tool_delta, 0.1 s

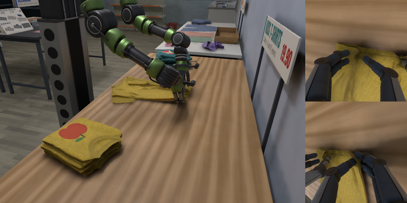R 143 479 979, 29 88 36, -23 43 -87, 0, tips 0 -3 144, 12 4 147, -12 5 148. L 173 461 1093, 23 96 15, -28 21 -94, 30, tips 0 24 146, 12 -23 147, -12 -23 147. Base. Camera 504, 0 45 89, 100 0 0

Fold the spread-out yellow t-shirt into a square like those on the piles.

R500500500500500500500t500530478i500473483m500469481 L492484465486500500499t500500500i500500500m500500500 B500500500
